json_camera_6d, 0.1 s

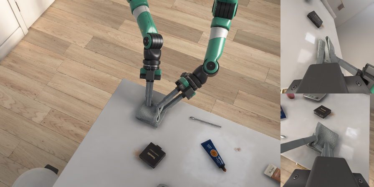R 33 38 1270, -7 98 20, -99 -9 9, 0. L 86 53 1248, -77 63 5, -55 -64 -53, 18. Base. Camera 1872, -3 -55 -84
{"right": {"position": [0.033, 0.038, 1.270], "rotation": [-0.108, 0.193, -0.975, -0.992, -0.092, 0.092], "gripper": 0.000}, "left": {"position": [0.086, 0.053, 1.248], "rotation": [0.302, 0.437, -0.847, -0.555, -0.642, -0.529], "gripper": 0.018}, "base": [0.000, 0.000, 0.000]}

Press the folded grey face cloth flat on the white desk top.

{"right": {"position": [0.033, 0.037, 1.270], "rotation": [-0.108, 0.194, -0.975, -0.992, -0.092, 0.092], "gripper": 0.000}, "left": {"position": [0.129, 0.051, 1.236], "rotation": [0.274, 0.396, -0.876, -0.604, -0.638, -0.477], "gripper": 0.018}, "base": [0.000, 0.000, 0.000]}
